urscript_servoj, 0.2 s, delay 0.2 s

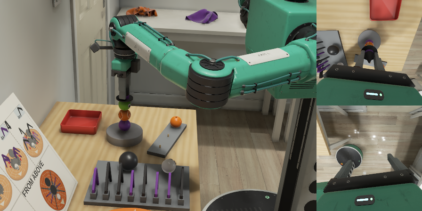R joints 15 107 7 108 -67 106 -160, 401 -528 1154, 0 0 -100, 0 -100 0, 110. L joints 88 27 -82 92 88 -97 42, 611 89 963, 0 0 -100, -39 -92 0, 28. Torso joints 578. Base. Camera 692 1273 1493, -14 -89 -43, -99 14 4
servoj([0.2605, 1.8626, 0.1309, 1.8877, -1.1634, 1.8439, -2.7873]) # right
rq_move(0) # right
servoj([1.5387, 0.4740, -1.4356, 1.6135, 1.5430, -1.6916, 0.7401]) # left
rq_move(190) # left
set_torso([0.578])
set_base([0.000, 0.000, 0.0000])

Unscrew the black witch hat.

servoj([0.2616, 1.8606, 0.1290, 1.8890, -1.1652, 1.8436, -2.7868]) # right
servoj([1.5317, 0.4770, -1.4331, 1.6158, 1.5400, -1.6853, 1.6074]) # left
rq_move(208) # left
set_torso([0.579])
